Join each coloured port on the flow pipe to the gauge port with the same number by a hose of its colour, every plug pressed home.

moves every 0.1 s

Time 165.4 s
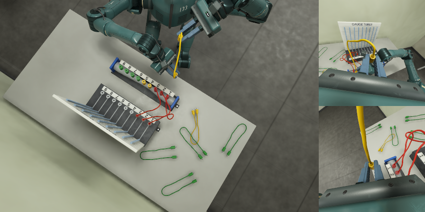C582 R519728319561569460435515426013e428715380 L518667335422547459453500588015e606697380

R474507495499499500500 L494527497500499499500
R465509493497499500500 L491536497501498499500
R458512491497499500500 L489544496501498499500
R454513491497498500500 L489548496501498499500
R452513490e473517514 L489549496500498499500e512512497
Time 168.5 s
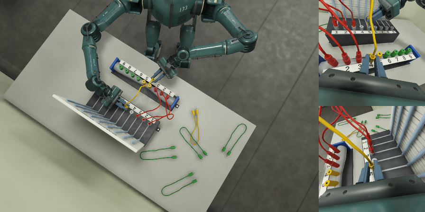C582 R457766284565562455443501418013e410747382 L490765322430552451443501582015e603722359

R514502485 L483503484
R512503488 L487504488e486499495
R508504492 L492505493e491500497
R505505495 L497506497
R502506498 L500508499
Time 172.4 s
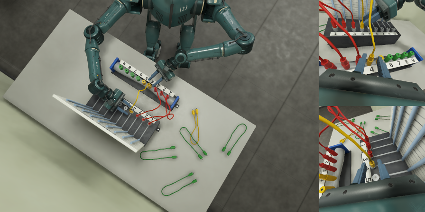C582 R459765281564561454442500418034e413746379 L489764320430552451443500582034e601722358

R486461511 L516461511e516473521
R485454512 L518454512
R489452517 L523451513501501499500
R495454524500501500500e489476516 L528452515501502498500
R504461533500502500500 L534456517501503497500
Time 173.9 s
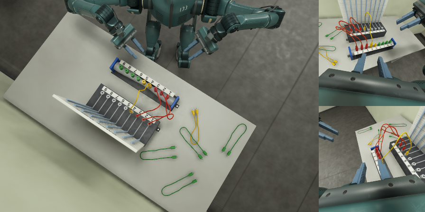C582 R478720343559561447433500426034e394725411 L532719341430562464454500589034e633718386

R508495515500500500500e500495504
R504498507
R501500502
hold
hold
hold
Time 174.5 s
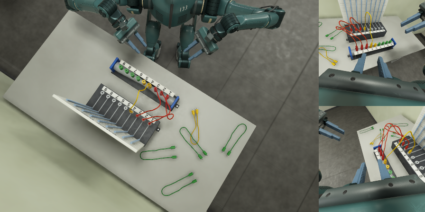C582 R480719347558561447433500426034e394724412 L532719340430562464454500589034e633718386

hold
hold
L500500499
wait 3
B504499504
B515497515
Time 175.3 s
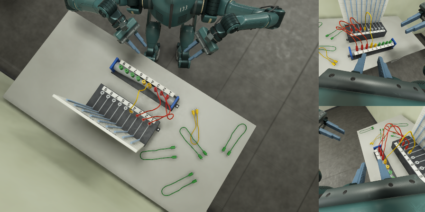C582 R480719347559561447433500426034e394724411 L532719340430562463453500588034e633718386

B525496526
B526496527
B515497516
hold
hold
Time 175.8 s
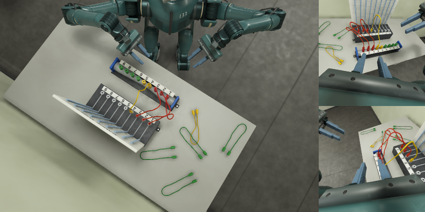C582 R484719335562561451438500421034e394724394 L537719332433562459448500585034e634718385

hold
hold
hold
L501503496500498499488
L503507490501496499500
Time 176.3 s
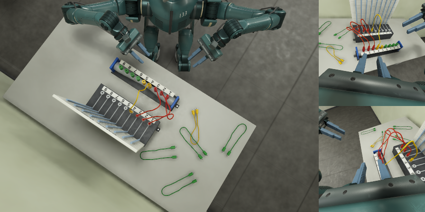C582 R484719336562561451438500421034e394724395 L537720331434562458446500584025e634718385

L505513482502493498500
L507518474503490496500
L509525466504486495500
L512530459505483495500
L513532455506481495500e486493486
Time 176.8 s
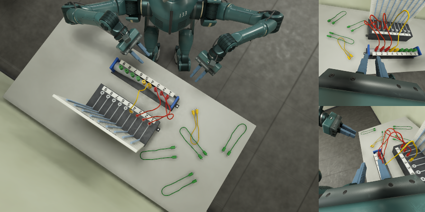C582 R484719335562561451438500422034e394724395 L542733313451570449427499569022e630717380

L513533455506481494500e482491484
L513533455506481494500e480493481
L514534454507480495500e477496478
L514534454507480496500e475498477
L513533455507481497500
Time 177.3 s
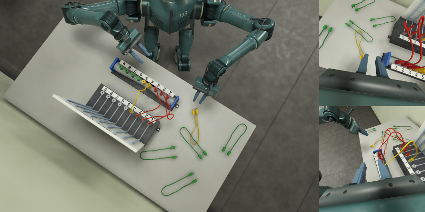C582 R484719335562561451438500422034e394724395 L549751288477581446408499538022e619714369

L513533456507481497500
L513534457507481497500
L513535457508481498500
L511535460507482499500
L509538467506485499500
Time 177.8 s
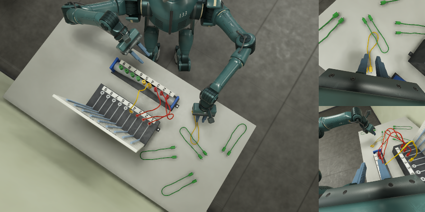C582 R484719335562561451438500422034e394724395 L555770265498589454400500505022e600720354

L507539473505488500500
L504537481503491500500
L502531489501495500500
L501522494
L500514497
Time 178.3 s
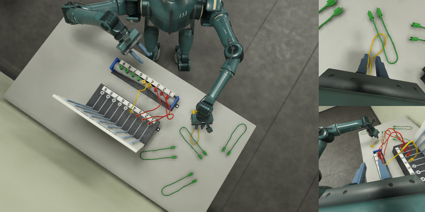C582 R484719335562561451438500421034e394724395 L557786258503591458400500493022e591731347

L500507499
L500502500
hold
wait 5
L500500501
hold
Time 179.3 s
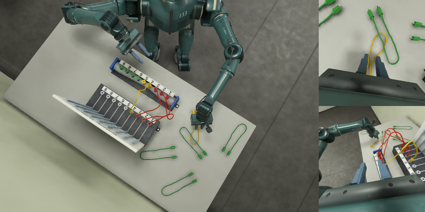C582 R484719335562561451438500421034e394724395 L557787258503590457400500494022e591732347

hold
hold
L501504497
L502509495
L503515492501500500500
L504518490
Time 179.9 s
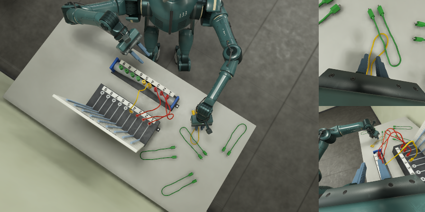C582 R484719336562561451438500421034e394724395 L558791256503591458400500494022e590735346

L503519490
L502516492
L501510495
L500506497
L500505498
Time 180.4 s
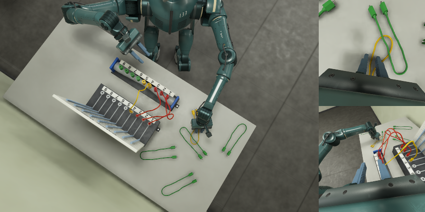C582 R484719336562561451438500421034e394724395 L559797252503591458400500494022e586740344

hold
hold
L500505498500500500478
hold
hold
hold
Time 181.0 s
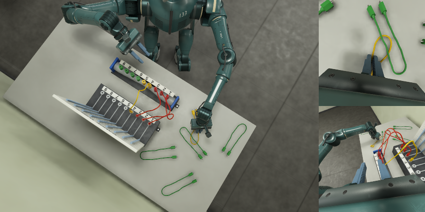C582 R484719336562561451438500421034e394724395 L558797252502591458400500494004e586740344

hold
hold
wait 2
L503502501
L503498504
L504492511
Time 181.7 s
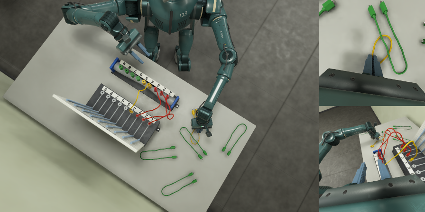C582 R484719335562561451438500421034e394724395 L559797253502591458400500494003e587740344

L503484517
L503477521499501500500e523474512
L503472524499502500500
L504465527498504500500
L504459527496506500500
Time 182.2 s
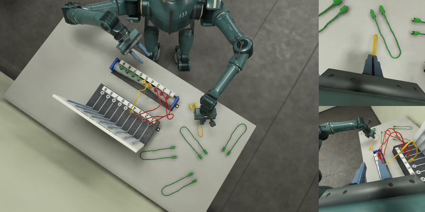C582 R484719335562561451438500421034e394724395 L561781266501589455400500498003e600726352

L503455526495507500500
L502451525494509501500
L501447522493511501500
L501446519492513501500e522484525
L500444517491513502500e520486524
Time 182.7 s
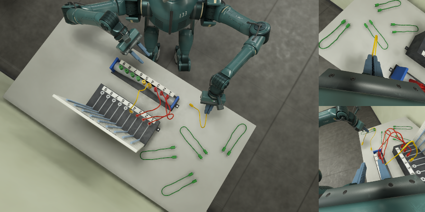C582 R484719335562561451438500421034e394724395 L562753278489582444402500518003e615715365

L500443516490513502500
L500444515491514503500
L499443516491514503500
L497445517491513504500
L494445518491513504500
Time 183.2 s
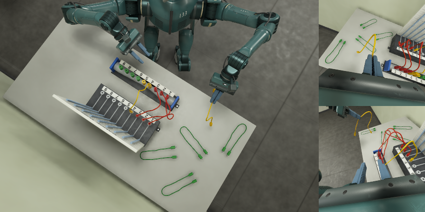C582 R484719336562561451438500421034e394724395 L561722288469570435409499543003e623712375

L489449520491513504500e505494512
L484453523491514505500e504494511
L478457526492514506500
L473460528493513506500
L467464530493513506500
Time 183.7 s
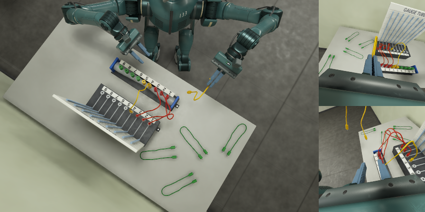C582 R484719335562561451438500421034e394724395 L550698302447556436423500564003e625709380

L463467532493513507500
L461469533493514507500
L462471533493513507500
L466474530494511507500e495493501
L470478526495510506500e494493501
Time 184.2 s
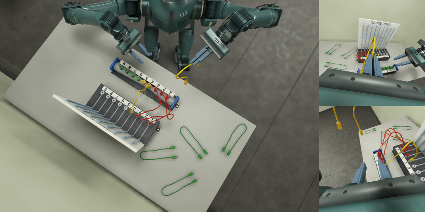C582 R484719336562561451438500421034e394724395 L530682320427540445440500580003e622706380

L476482520497508505500
L482486515498506504500
L488491511498505503500
L493495507
L497497503
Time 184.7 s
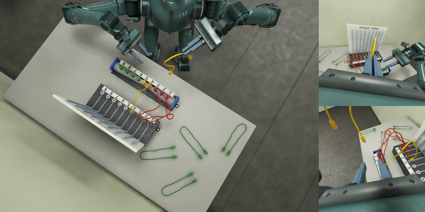C582 R484719335562561451438500421034e394724395 L523677326420534451447500585003e620704379

hold
L500500500
hold
hold
hold
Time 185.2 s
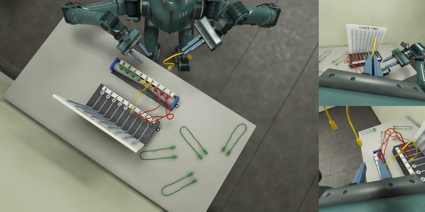C582 R484719335562561451438500421034e394724395 L523677326420534451447500585003e620704379

hold
hold
hold
hold
hold
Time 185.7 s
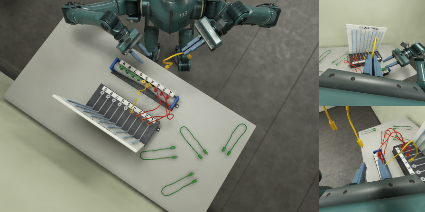C582 R484719335562561451438500421034e394724395 L523677326420534451447500585003e620704379

hold
hold
hold
hold
hold
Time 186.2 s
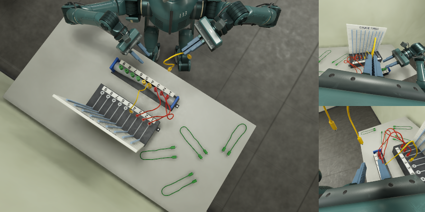C582 R484719335562561451438500421034e394724395 L523677326420534451447500585003e620704379

hold
hold
hold
hold
hold
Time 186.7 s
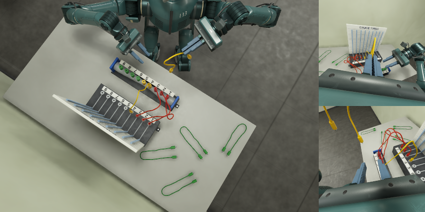C582 R484719335562561451438500421034e394724395 L523677326420534451447500585003e620704379

hold
hold
hold
hold
hold
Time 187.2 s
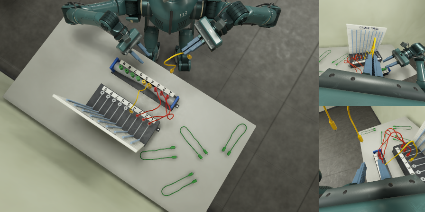C582 R484719335562561451438500421034e394724395 L523677326420534451447500585003e620704379

hold
hold
hold
hold
B499499501
B494493504
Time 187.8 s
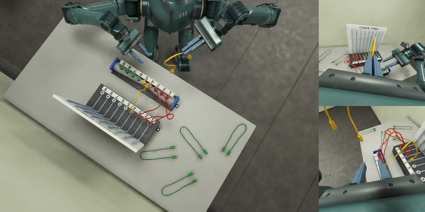C582 R484719336562561451438500421034e394724395 L523677326420534451447500585003e620704380

L500500500 B486485508
B480479511
B479478511
B484483509
hold
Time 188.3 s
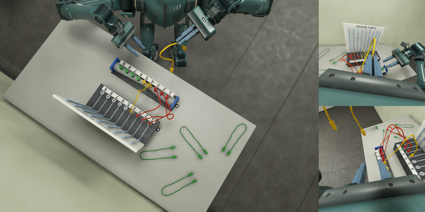C582 R478719344564561453441500419034e387724400 L517677337422534448444500583003e612704393

hold
hold
B499499500
hold
hold
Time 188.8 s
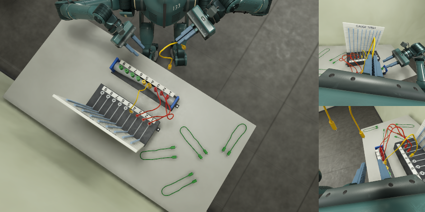C582 R478719345564561453441500419034e386724400 L517677337422534448444500583003e612704393

hold
hold
hold
hold
hold
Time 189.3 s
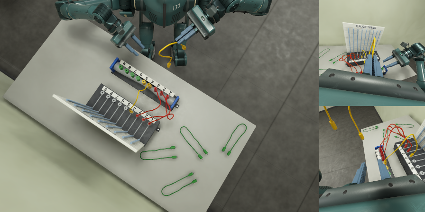C582 R478719344564561453441500419034e386724400 L517677337422534448444500583003e612704393

hold
hold
hold
hold
hold
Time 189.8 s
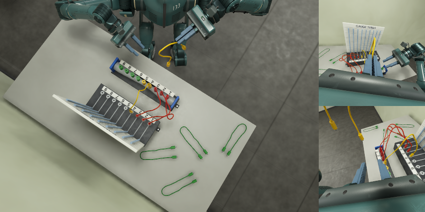C582 R478719344564561453441500419034e386724400 L517677337422534448444500583003e612704393

hold
hold
hold
hold
R506498498
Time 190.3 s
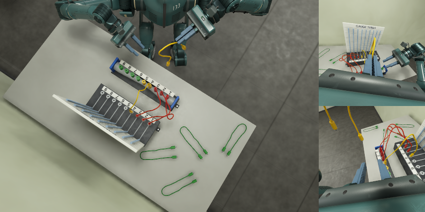C582 R478719344564561453441500419034e386724400 L517677337422534448444500583003e612704393

R513496496499499501514
R525493492498497503500
R534491488497496504500
R540491486497496504500
R542493485497496503500
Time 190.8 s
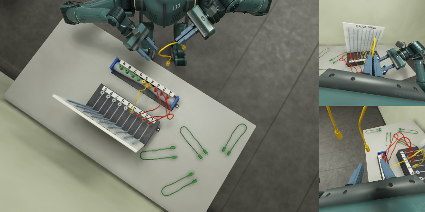C582 R494715339563563455446493416048e397716390 L517677337422534448444500583003e612704394

R538498485498497503500
R530504486499498502500e524489486
R519506490
R510506494499500500500
R504504497
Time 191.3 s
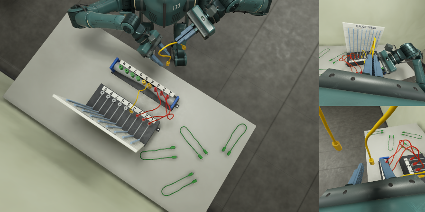C582 R506717333562564455449490415048e408712383 L517677337422534448444500583003e612704394

hold
R500500501
R500500501500500500486
R500500500
hold
